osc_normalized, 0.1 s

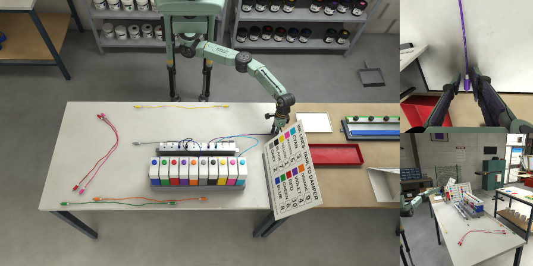R 776 480 23, 21 -1 -98, -96 16 -21, 24. Base. Camera 1596 -20 1434, -51 4 -86, 3 100 3

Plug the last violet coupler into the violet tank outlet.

[0.000, 0.000, 0.000, 0.006, 0.003, 0.000, 0.60, 0.000, 0.000, 0.000]
